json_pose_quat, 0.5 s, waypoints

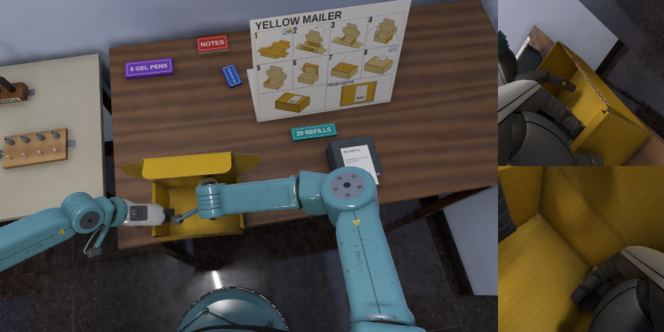R 436 -32 805, -31 1 -95, 95 2 -31, 39, tips 15 19 124, 21 73 125, 4 73 125. L 424 106 832, 16 -4 -99, 9 100 -3, 12, tips 16 -32 124, 19 -59 124, 5 -59 125. Base. Camera 209 -88 1736, 33 -7 -94, -17 -99 1
{"right": {"position": [0.436, -0.032, 0.805], "rotation": [0.113, -0.692, -0.705, 0.107], "gripper": 0.039, "thumb": [0.015, 0.019, 0.124], "index": [0.021, 0.073, 0.125], "middle": [0.004, 0.073, 0.125]}, "left": {"position": [0.424, 0.106, 0.832], "rotation": [0.082, 0.043, 0.996, -0.018], "gripper": 0.012, "thumb": [0.016, -0.032, 0.124], "index": [0.019, -0.059, 0.124], "middle": [0.005, -0.059, 0.125]}, "base": [0.000, 0.000, 0.000]}

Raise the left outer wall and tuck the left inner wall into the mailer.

{"right": {"position": [0.430, -0.036, 0.793], "rotation": [0.119, -0.691, -0.702, 0.123], "gripper": 0.044, "thumb": [0.015, 0.020, 0.124], "index": [0.021, 0.083, 0.127], "middle": [0.004, 0.074, 0.126]}, "left": {"position": [0.427, 0.110, 0.836], "rotation": [0.078, 0.024, 0.978, -0.192], "gripper": 0.000, "thumb": [0.020, -0.070, 0.105], "index": [0.019, -0.036, 0.113], "middle": [0.005, -0.046, 0.118]}, "base": [0.000, -0.001, 0.000]}
